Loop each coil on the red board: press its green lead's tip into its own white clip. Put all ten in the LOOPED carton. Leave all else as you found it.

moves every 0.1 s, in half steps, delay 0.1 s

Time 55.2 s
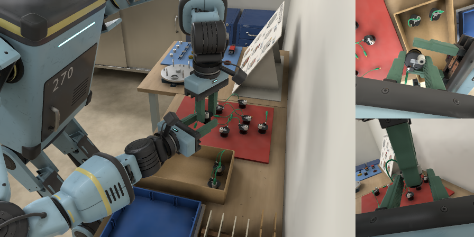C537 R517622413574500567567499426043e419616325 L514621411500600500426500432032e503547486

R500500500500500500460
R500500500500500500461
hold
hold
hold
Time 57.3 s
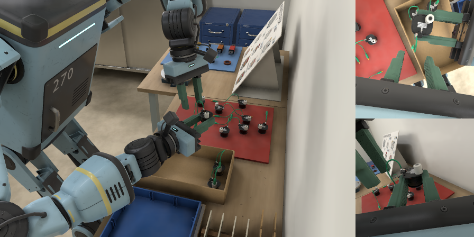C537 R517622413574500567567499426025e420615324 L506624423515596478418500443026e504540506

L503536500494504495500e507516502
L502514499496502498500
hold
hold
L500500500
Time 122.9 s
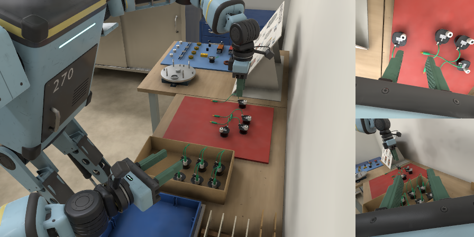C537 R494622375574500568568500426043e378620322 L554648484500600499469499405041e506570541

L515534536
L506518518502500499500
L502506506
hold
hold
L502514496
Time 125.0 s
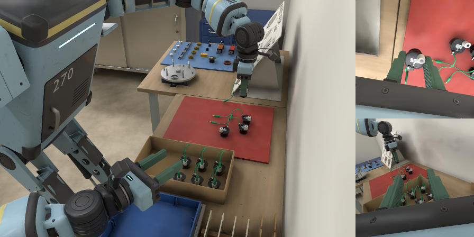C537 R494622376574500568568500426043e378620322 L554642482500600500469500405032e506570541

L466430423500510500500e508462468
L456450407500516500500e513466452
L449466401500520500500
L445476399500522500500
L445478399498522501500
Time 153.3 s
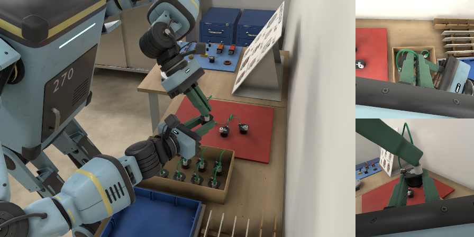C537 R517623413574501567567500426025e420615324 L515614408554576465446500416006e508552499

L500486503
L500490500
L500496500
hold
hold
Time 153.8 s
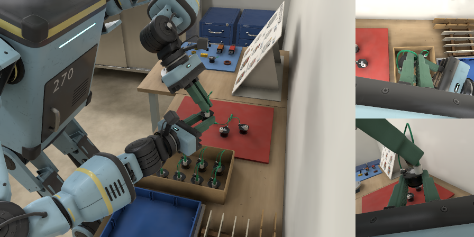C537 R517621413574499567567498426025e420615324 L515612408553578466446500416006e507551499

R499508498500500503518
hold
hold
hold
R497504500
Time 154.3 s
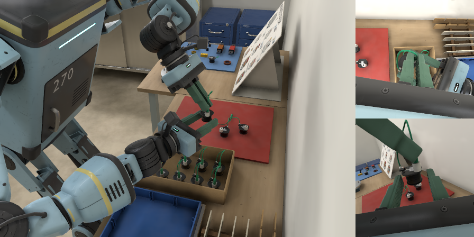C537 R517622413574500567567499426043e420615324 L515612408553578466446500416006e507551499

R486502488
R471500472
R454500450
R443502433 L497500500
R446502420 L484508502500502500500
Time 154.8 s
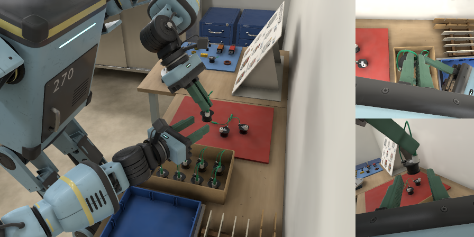C537 R508622402574500567567499426043e404619321 L515612408553578466446500416006e507551499

R452502415502500499500 L474516505
R456500413e409516510 L456530509500504500500e500502490
R459502411503500500500e421500503 L435544510500506500500e498508481
R466500423e438496502 L417556514500506500500e501522472
R474502444 L407566516500508500500e502538463
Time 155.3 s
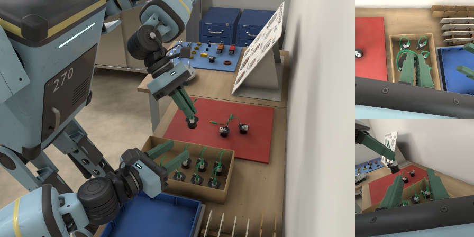C537 R495622378574500568568500426043e381622323 L498623411551578463442500418006e508554495

R486498468 L418578515500508500500e501548459
R496500488 L442596510500506500500e501562459
L471600505e500568467
L494594499e500566480
L504578499e500554490
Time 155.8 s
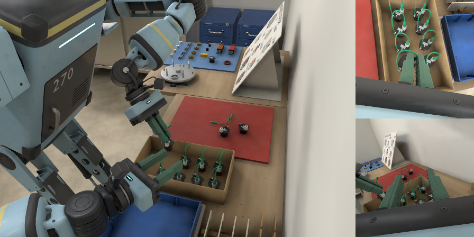C537 R494622376574500568568500426043e378622323 L487646413550577461439500421006e508570486

L504554499e499536496
L503536500e500526500
L502528499500500500510e500522500
L500522500e500514497
hold
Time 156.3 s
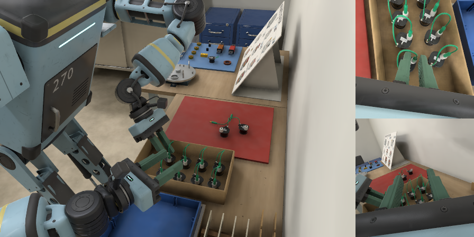C537 R494622376574500568568500426043e378622323 L488656413550577461439499421016e507578484

hold
hold
hold
L491486507
L481470515
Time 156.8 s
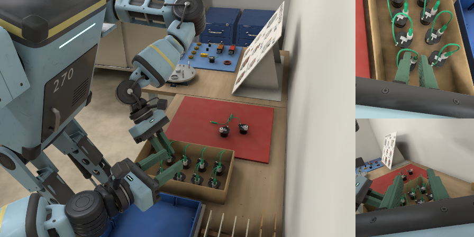C537 R494622376574500568568500426043e378622323 L487655413550577461439499421016e507577485

L475458520
L477454523501504502525e503464510
L493456523505512506500
L514460522509520508500
L538466526516532511500
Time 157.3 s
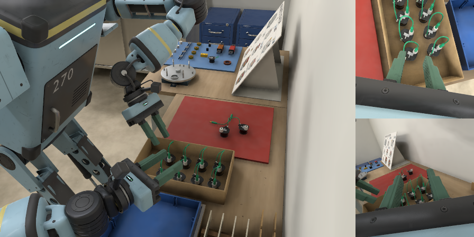C537 R494622376574500568568500426043e378622323 L485643420542582460430500428041e509567492

R500500500 L556472533523542513500
L568482539526548510500e493422586
L572496541527550509500e483420553
L571502539528546506500e482434529
Re499500506 L565504535524542504500e486460518
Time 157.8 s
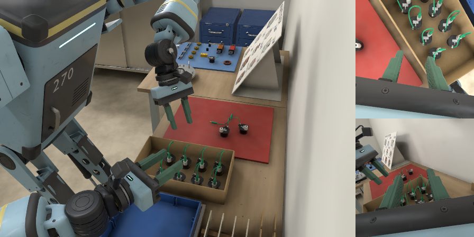C537 R494622375574499568568500426043e378622323 L504640430519593468407507465041e507547510

Re500502503 L563502532522540506500e494480515
L560508535524538504500e502510516
L561504534524540504500e511532521
L566508540526544505500e514552522
L574508544529548505500e512544506
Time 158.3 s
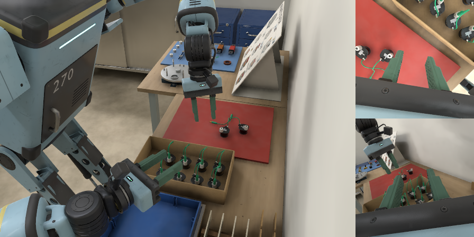C537 R494622375574500568568500426043e378622323 L520641439506598483400506500041e508551516

L567524541528544506500
L554534531524538504500
L536538520514526502500
L519542511507512500500
L506528505
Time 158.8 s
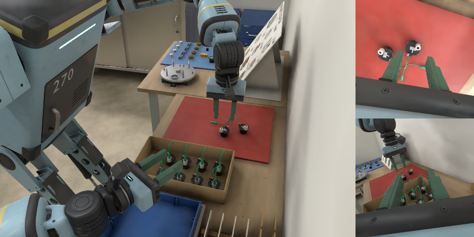C537 R494622376574500568568500426043e378622323 L533651446499600500404499529041e510561512

hold
hold
L499516498500502500500
L499532498500504500500
L499538498e501516489
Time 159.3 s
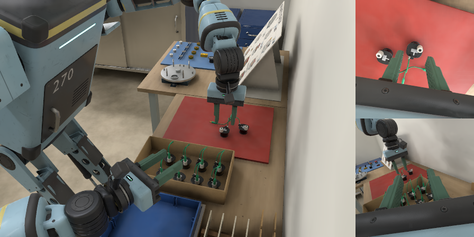C537 R494622376574500568568500426043e378622323 L532656446500600500405500530041e511564511

L502534499
L500534500
L500534500500500500460
L500520500
L500506500
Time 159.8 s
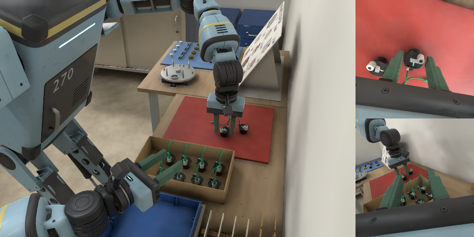C537 R494622376574500568568500426043e378622323 L533663446500600500405500530033e511568509

hold
L500498500
L500484500
L500464500
L500440500e496460511
L499422498e493448513
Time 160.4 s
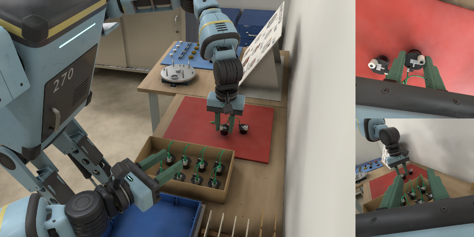C537 R494622376574500568568500426043e378622323 L533656446500600500405500530032e511563510

L497410492500494500500
L489410483500486500500
L480420465500470500500
R501500502 L472432448501454502500e488454461
R508500517 L466448433500442503500e487460444
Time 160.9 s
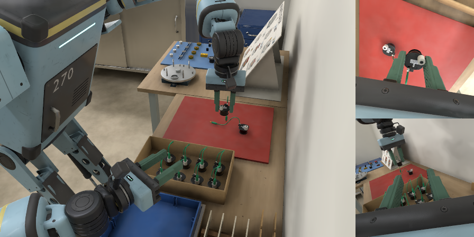C537 R494622376574500568568500426043e378622323 L529635440500600500401500514032e508550508

R518498537 L461462424498436501500e487470434
R530498562 L460468422499434498500
R541500582 L463470425500436500500
R544498590497500500500 L465472431498440501500
R542496587 L469474440498446501500
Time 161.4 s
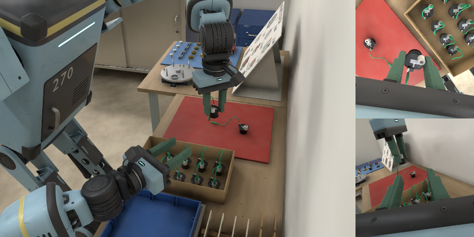C537 R503622393574500568568499426043e393623323 L518624419500600500413500451032e503544491

R531498570 L476480456500460500500e477480457
R522500548 L483486468500472500500
R511500524 L492492483
L498496494497496500500
L500500500
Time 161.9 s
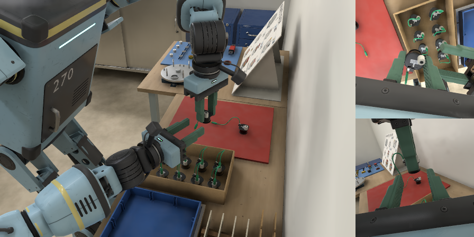C537 R508621405574500567567499426043e406618321 L514621411500600500426500433032e500541484

L501500502500500500500
hold
hold
R511498511500502500500
R524498524499504498500
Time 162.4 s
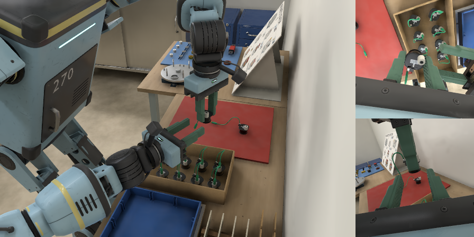C537 R508622405574500567567499426043e408617321 L514621411500600500426500433032e500541484

R530498530 L500500500
R533502530
R528500524
R519500518
R510500510
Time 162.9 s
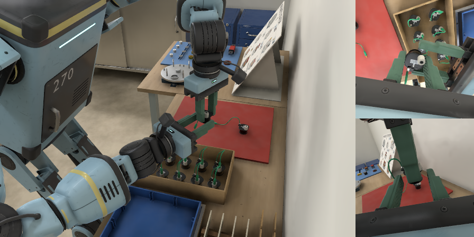C537 R516621412575500566566498425043e420613323 L514621411500600500426500433032e500541484

hold
hold
R499500498500500500460
R499500498500500500460
R500500500500500500466
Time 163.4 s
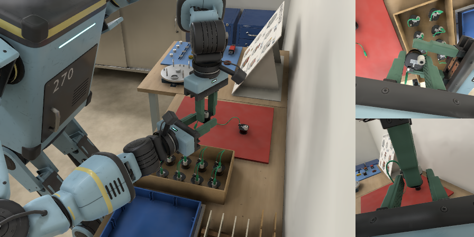C537 R517621413575500566566498425027e421613323 L514621411500600500426500433032e500541484

hold
hold
hold
L500500500500500500513
hold
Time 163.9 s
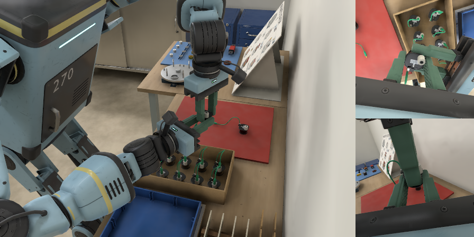C537 R517621413575500566566498425025e421613323 L514621411500600500426500433034e500541484

hold
hold
hold
L497490502
L494472505
L487466515496504495500
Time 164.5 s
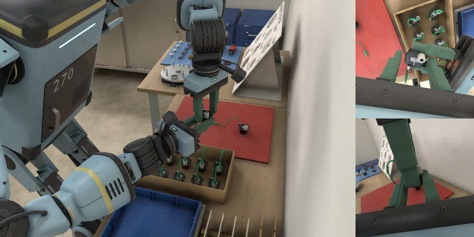C537 R517621413575500566566498425025e421613323 L514618412500600500426500433045e500540485

L475474530491508492500
L467490543483510488500
L462506549478512484481e493458576
L471528540479514483500
L487550523482514486500
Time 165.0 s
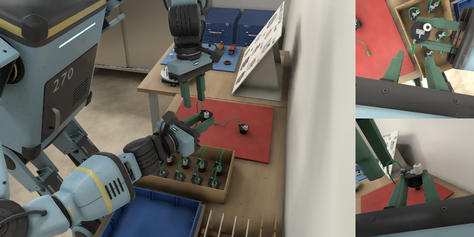C537 R517621413575500566566498425025e420613323 L506617422512598484420500440026e499530501

L499560508485510491500e521532524
L506552501488508491500e521538511
L504534499
hold
L500500500499500498500
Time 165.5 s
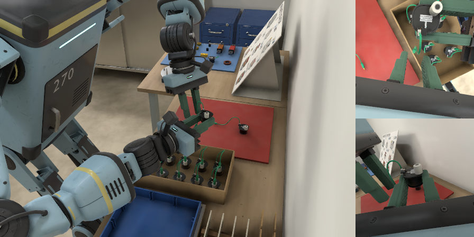C537 R517621413575500566566498425025e421613323 L506628423517595474416500446026e502536504

hold
hold
L500502500
L503510498
L505520494501500502500
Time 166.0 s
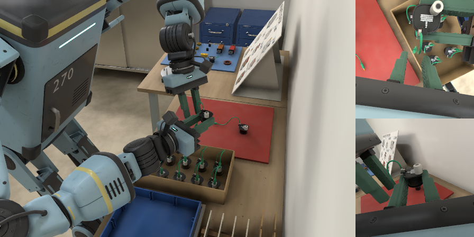C537 R517621413575500566566498425025e421613323 L506629423517595474416500446026e502536503

L507524492
L506522495
L504520495
L504518495
L503512498
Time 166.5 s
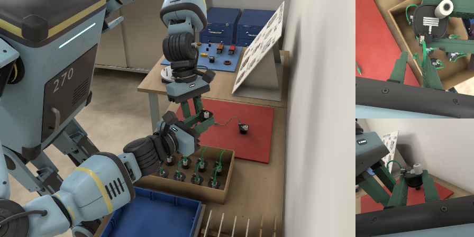C537 R517621413575500566566498425025e421613323 L508635422516595474416500446026e504541500

hold
hold
L499498498500500500474
hold
L500500500
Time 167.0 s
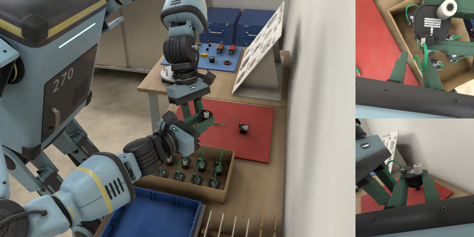C537 R517621413575500566566498425025e421613323 L508636421517595474416500445007e504541500

hold
hold
hold
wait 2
L499482498498494497500
L498460497492488493500
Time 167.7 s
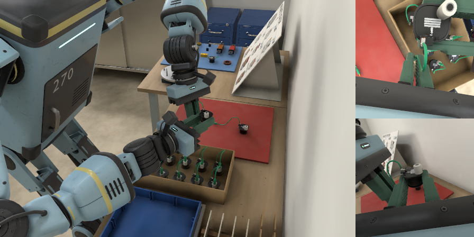C537 R517621413575500566566498425025e421613323 L508635421517595474416500445006e504540500

L495436496487484490500e476450511
L492420496485478487500e471444515
L492410493485476484500e482464522
L496412488483474485500
L510432477483476485500
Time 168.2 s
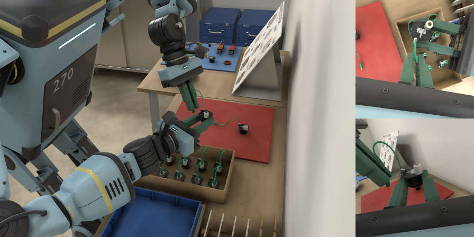C537 R517621413575500566566498425025e421613323 L506613420536587467430501428006e498529505

L523454464485478484500
L533476454487480487500
L535494453490484490500
L524508466492490493500
L514514482495494496500
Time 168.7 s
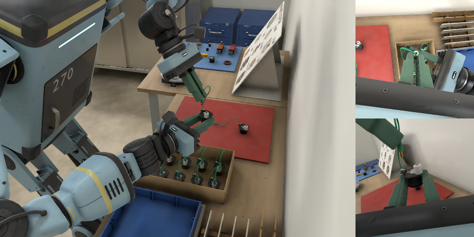C537 R517621413575500566566499425025e421613323 L513607410550579465443500418006e497528496

L505512494
L502504499499500498500
hold
hold
L500504503502500499500
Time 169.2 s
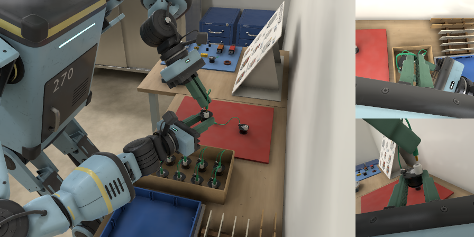C537 R517621413575500566566498425025e421613323 L514609408551578464444499417006e497530495

L501510504e496496495
L500512503500500497500e498498494
L498510501
L500518500
L501530502501500502500
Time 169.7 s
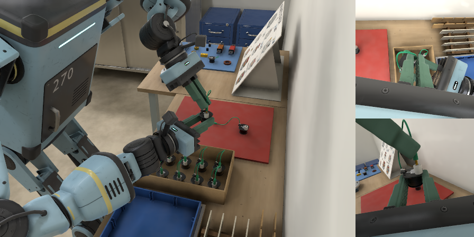C537 R517622413575500566566499425025e420613323 L514611409553577464444500417006e498530494

L500536503
L500540503
L500534503
L498524504
L498514504
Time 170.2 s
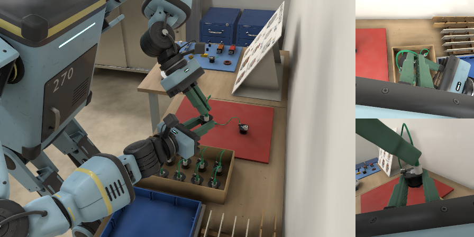C537 R517624412575502566566500425025e420613323 L514615408554576463444500417006e499533493

L498504504
L500492503e494490502
L500484503e491484505
L500490503
L500496500
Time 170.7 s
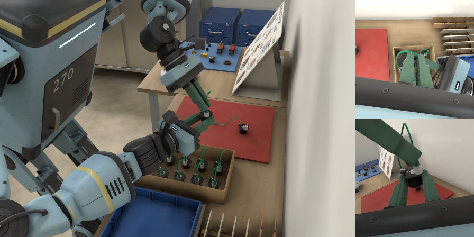C537 R517620413575499566566498425025e421613323 L514612409552578465444500417006e497530494

hold
hold
R499508498500502503518
hold
hold
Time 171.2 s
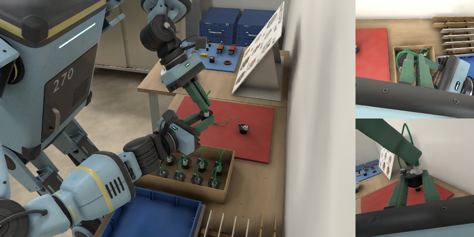C537 R517621413575500566566498425042e421612323 L514612409552578465444500417006e497530494

hold
R496502498
R485502487
R472502474
R458500459
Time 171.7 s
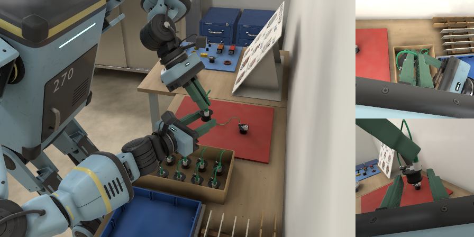C537 R515621411575500566566499425043e417613321 L514612409552578465444500417006e497530494

R450500445
R452500438502498499500 L492502499
R463502435e403554519 L483508498
R466504430e415534515 L475510497
R465500426500498500500e424520513 L460516493500502500500
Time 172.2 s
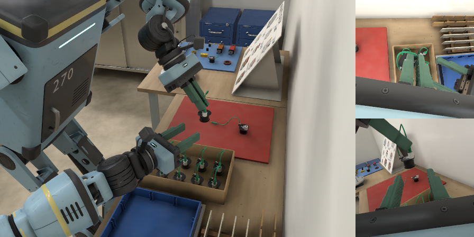C537 R503622395575500566566499425043e392622322 L512613409552578465444500417006e497530493

R463502420501498502500e427512511 L433528489
R466500423e438504508 L408540485500504500500
R474500440e455498504 L394546483500504500500
R485500461502500499500e476496501 L390546482500504500500
R495500484e491500502 L390550482501504502500
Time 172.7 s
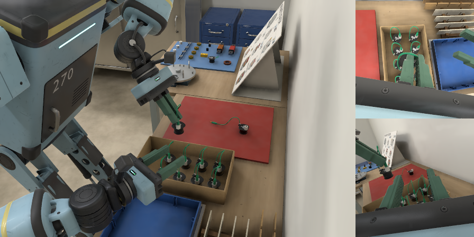C537 R494622376574500567567500426043e378623324 L487623405551577463441500419006e493534476

R499500496 L402562485501504502500e493566425
L427576488500504500500e516610442
L458590492e529634465
L488594494e527626486
L503582498e520608503
